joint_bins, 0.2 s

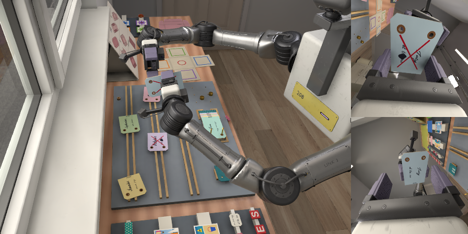R joints 67 61 -54 91 -32 55 28, 578 -275 315, 25 96 -12, -8 -10 -99, 88. L joints 71 2 -57 70 129 -54 -140, 550 -185 300, -27 -96 -5, 18 -10 98, 75. Torso joints 296. Base. Camera 862 577 894, -30 -68 -66, -92 38 3

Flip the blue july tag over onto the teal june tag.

130 122 126 130 126 120 133 240 122 119 140 122 132 130 103 188 127 128 128 128
